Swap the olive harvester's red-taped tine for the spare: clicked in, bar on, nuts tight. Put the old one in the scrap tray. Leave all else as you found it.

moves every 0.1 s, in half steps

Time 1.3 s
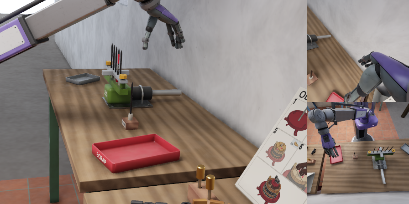C517 R509552578500600500584500555093t515490622i521603619m504605623r487605619l472602598e466514564

R498498500
B496503500
B487510500
B476519500
B465527500
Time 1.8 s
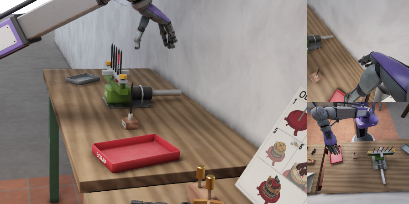C517 R500552578500600500583500555093t515490622i521603619m504605623r487605619l472602598e459514565

B458531500
B455533500
R500500500 B456533500
B461530500
B470523500
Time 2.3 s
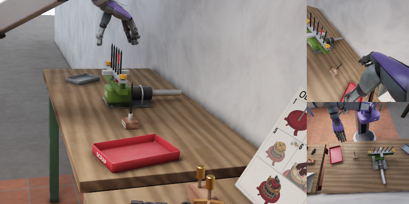C517 R471551580500600500584500555093t515490622i521603619m504605623r487605619l472602598e431514566

B482514500
hold
hold
hold
hold
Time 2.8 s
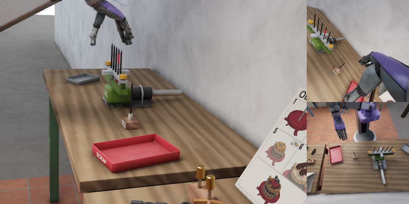C517 R468552580500600500584500555093t515490622i521603619m504605623r487605619l472602598e425514567

hold
hold
Ri499500500m500491501r500497501
Ri497500500m500472498r500478503l501490505
Ri495500500m501446483r501449493l503466506
Rm502444468r503434467l507442491
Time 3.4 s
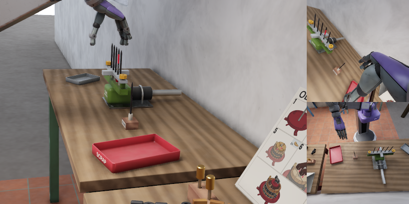C517 R468552580500600500584500555085t515490622i518603619m504576621r488582622l473590604e425514567

Ri497500500m502461467r503451460l508445473
Rm501483478r503476466l506464467
Rr501495488l504487481
Rm500498497r501499497
R499500504t500503500i500498501r500499496l502499495
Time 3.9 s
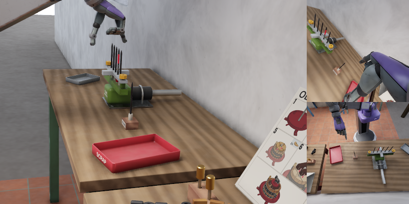C517 R468552580500600500584500555065t515490622i516603619m506537588r491533583l481533575e425514567

R502506512502502500500t500506500i500495502
R506516527506506503500t500509500i500492502
R513530550512512504500t500510500i500490503
R518542571513514506500t500511500i500490502
R520548582515516506500t500511500
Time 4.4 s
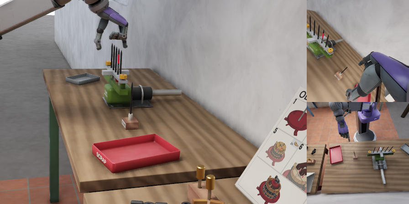C517 R470558590497600507587499549047t515502622i516592622m506536587r491532579l482532570e427520574

R521552586517518507500t500511500i500493501
R521552586517518507500t500509500i499492501
R523554588517518507500t500506500i499490501
R521552588519520507500t500505500i500490500
R520552584519520507500t500504500i500489500
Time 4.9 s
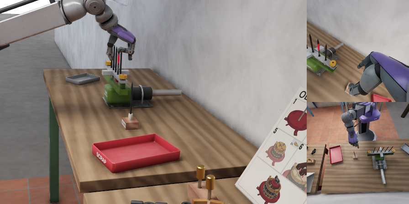C517 R476572614493597523594499534028t515515622i515579623m506536587r491532579l482532570e432533590

R517548575517518507500t500505500i500492500
R514544567515516506500t500506500i500497500
R506544555t500500499i500498500
R501542547t501509497i502485497m500499498r500499497l501500499
R497536532t500497500i500499500m500500499r500500499l500500501
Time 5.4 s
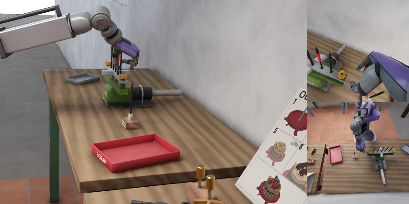C517 R480584630491594533597501524017t515521621i516569623m506536587r491532578l482532570e434545603

R495524519t499500501l500500501
R495512507t499501501
Rt501516496i501487497m500499498r500499498l501500499
Rt500503500i499502500m500499500r500499500l501500500
Ri499504500m500500501
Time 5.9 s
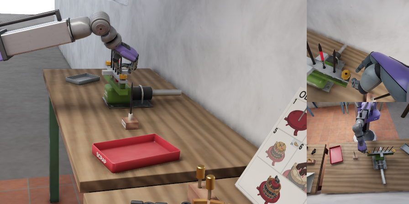C517 R479588633492594533597500524004t516530620i516562622m506536585r491531577l482532570e433548605

Ri499509501
hold
hold
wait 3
R498496500
hold
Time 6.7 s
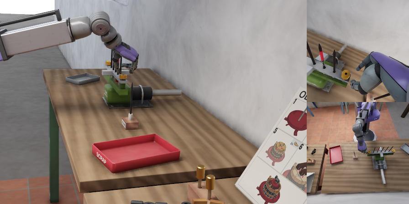C517 R479587633492594533597500524015t515524622i515571623m506536587r491531578l482532570e433548605

hold
hold
R496508499
R496520501
R493528509
R488530512
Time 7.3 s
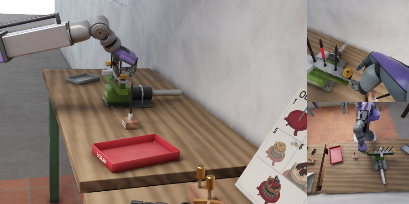C517 R478592634491594533597500524015t515524622i515571623m506536587r491531578l482532570e432551606

R478522509
R473512504
R485504520
R498502540
R491502549
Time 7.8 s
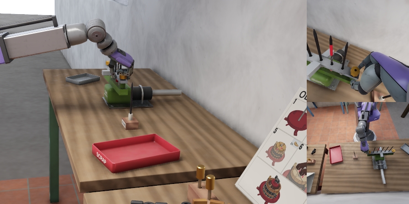C517 R475595640492594533597500524017t515524622i514575623m506536587r491531578l482532570e429555610

R479502545i501496500
R507498535i501494500
R545494521i501494500
R542496492i500498500
R514498464i500501500
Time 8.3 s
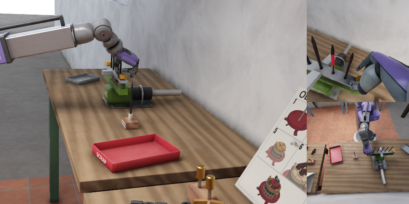C517 R479595645491594533597501524016t518522622i515570623m506536587r491531578l482532570e433554616

R508500449
R516500448
R490498460t495507499
R455496477t497509498
R456494508t499503499
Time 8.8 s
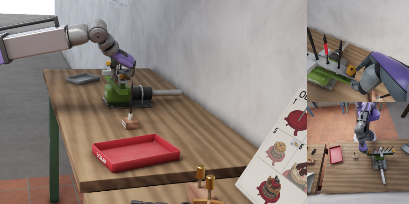C517 R475594636492594533597500524014t514525622i515571623m506536587r491531578l482532570e430555607

R484498536t501500500
R489502549i500499500
R481502548i501495500
R509498536i500494500
R545496521i500494500
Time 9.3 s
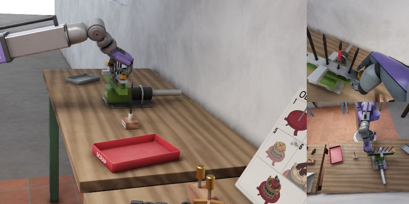C517 R476595646492594533597500524015t515524622i515571623m506536587r491531578l482532570e428555615

R540496492i500498500
R512498463i500501500
R508500449
R518500448t495503499
R490498460t495507499
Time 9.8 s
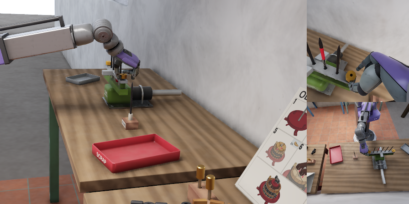C517 R481595637491594533597501524019t515520622i515571623m506536587r491531578l482532570e434554609

R455496477t496509499
R456494508t500503500
R482498536t501500500
R489502549
R480502550i501496500
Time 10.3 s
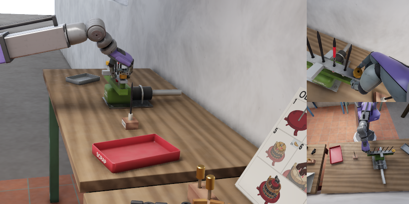C517 R474594642492594533597500524017t515525622i514576623m506536587r491531578l482532570e428554612

R508498538i501494500
R543496521i501494499
R540498490i500498500
R510500463i500501500
R493500452
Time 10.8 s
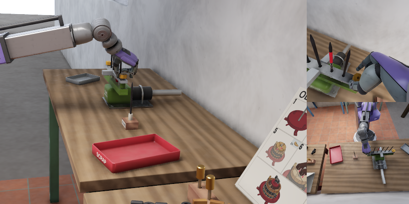C517 R479594642491594533597501524017t518521623i515571623m506536587r491531578l482532570e433554614

R496498457
R500500474t496504499
hold
R499498496t500501500
Rt501500500
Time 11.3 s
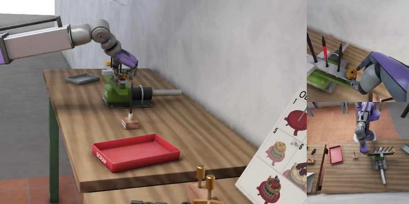C517 R479595637492594533597500524014t514525622i515571623m506536587r491531578l482532570e432554609

hold
R498498500
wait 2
R481494489
R466492483
R475494504
R493500533
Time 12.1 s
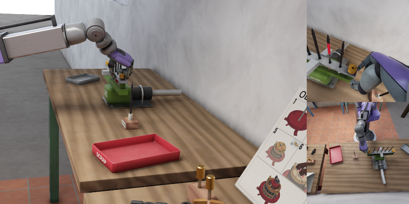C517 R475594636492594533597500524015t515524622i515572623m506536587r491531578l482532570e428554608

R491502549
R480502550i501496500
R507500537i501494499
R543496521i501494499
R540496492i500499499
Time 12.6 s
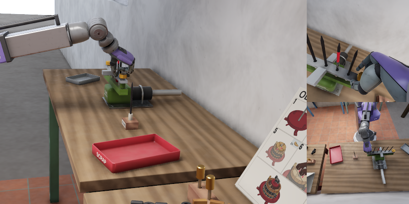C517 R477594646492594533597500524013t515524622i515569623m506536587r491531578l482532570e431554616

R514498464i500502500
R510500449t498501500
R518500450
R490498462t495507499
R453496479t496509498
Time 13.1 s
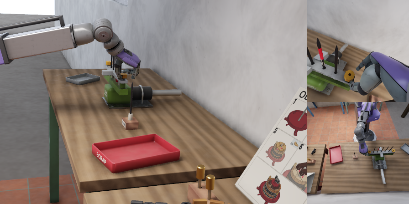C517 R480594636491594533597501524017t515522622i516571623m506536587r491531578l482532570e434554608

R456496508t499503499
R482500536t501500500
R489502549i500499500
R481502548i500495500
R509498536
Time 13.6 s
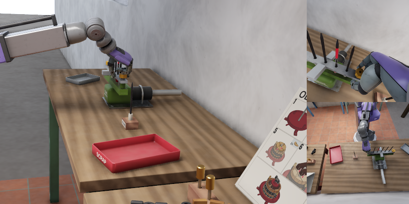C517 R473594643492594533597500524016t515524622i515575623m506536587r491531578l482532570e427554614

R545496521i500494500
R542496492i500498500
R514498464i500501500
R508500449
R516500448i500501500
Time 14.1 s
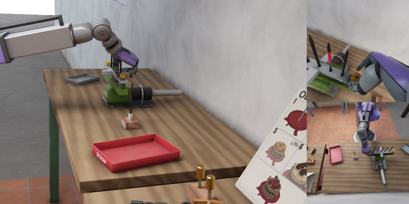C517 R479594641491594533597501524021t519517623i515571623m506536587r491531578l482532570e433554612

R490498460t495508498
R455496477t497508498
R456494508t499503500
R482498536t501500500
R489502549t501499501
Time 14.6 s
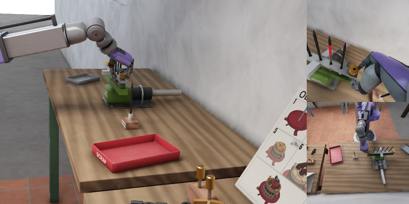C517 R475593638492594533597500523016t514525622i514575623m506536587r491531578l482532570e428554610

R479504547
R497500534i501494500
R524498516i501494500
R528496488i500498500
R514494464
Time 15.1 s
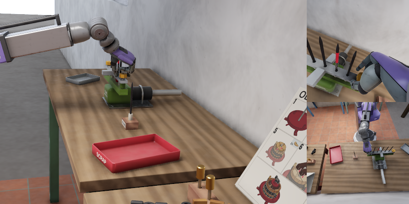C517 R477594645491594533597501524014t515524622i515570623m506536587r491531578l482532570e431554615

R507496456i500501500
R510500463i500501500
R507502479
hold
hold
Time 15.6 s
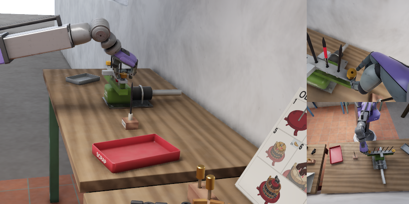C517 R478594638492594533597500524014t515524622i515571623m506536587r491531578l482532570e432554609

hold
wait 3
R481496489
R468494483
R477496505
R493500533
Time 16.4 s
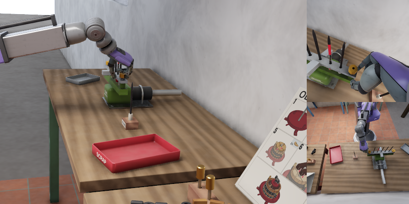C517 R475593637492594533597500523016t515524622i514574623m506536587r491531578l482532570e428553608

R489502549
R479502547
R497500534i501493500
R526498516
R528496488i500498500
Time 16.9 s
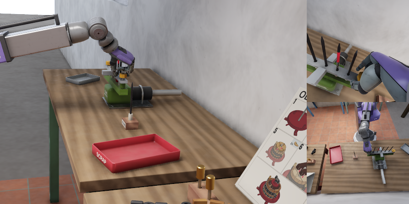C517 R476594645491594533597500524014t515524622i515570623m506536587r491531578l482532570e429554615

R514494464i500501500
R509492453
R511494455
R491498466
R468500481
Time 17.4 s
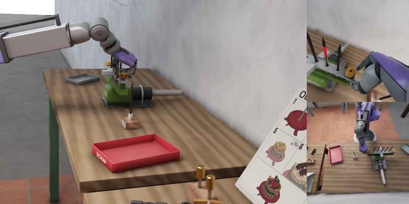C517 R477593636492594533597500524014t515524622i515571623m506536587r491531578l482532570e431553607

R474502512
R492502537
R489502549500500500500
R477502547
R497500534i500495500
